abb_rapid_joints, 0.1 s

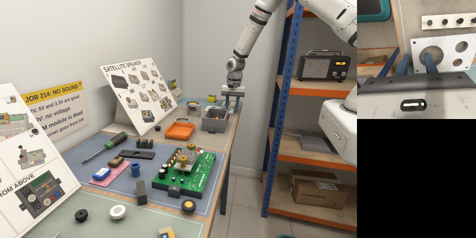R joints 35 48 103 0 28 -128, 495 -307 18, 0 0 -100, 100 4 0, 35. Torso joints 592. Base. Camera 397 748 357, 32 -88 -35, -94 -34 -1
MoveAbsJ [35.3,48.3,103.5,0.4,28.3,-128.1], vmax, fine, tool0;
g_MoveTo 35.5;
Set_torso [591.8];
Set_base [0.0,0.0,0.0];

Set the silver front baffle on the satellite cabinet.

MoveAbsJ [35.3,48.3,103.4,0.3,28.4,-128.0], vmax, fine, tool0;
g_MoveTo 6.5;
Set_base [0.2,0.0,0.0];
